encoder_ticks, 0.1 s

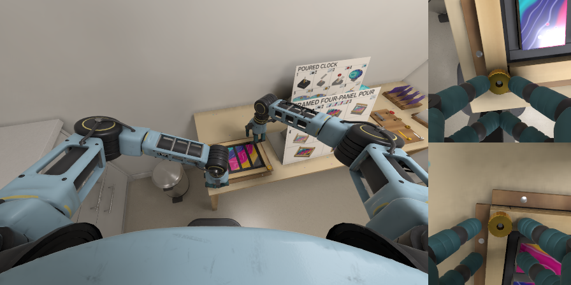R joints 66 33 -86 71 74 -75 -158, 538 -200 42, -1 0 -100, -95 -30 1, 32, tips 19 -24 131, 19 24 131, -19 24 131, -19 -24 131. L joints 70 16 -106 108 -116 76 12, 308 -11 43, 0 0 -100, 7 -100 0, 15, tips 18 15 131, 19 -16 131, -19 -6 127, -19 6 128. Torso joints 760. Base. Head 0 57. Camera 123 -1 647, 54 0 -84, 0 -100 0
2801,2424,1067,2853,2889,1192,246,32,19,-24,131,19,24,131,-19,24,131,-19,-24,131,2845,2226,837,3274,733,2912,2187,15,18,15,131,19,-16,131,-19,-6,127,-19,6,128,760,0,0,2048,2049,2700

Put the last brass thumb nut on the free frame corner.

2801,2423,1067,2853,2889,1192,246,32,18,-25,131,19,24,131,-19,24,131,-19,-25,131,2905,2231,782,3286,769,2862,1800,0,19,4,127,20,1,123,-19,-1,124,-19,0,124,760,0,0,2048,2051,2700
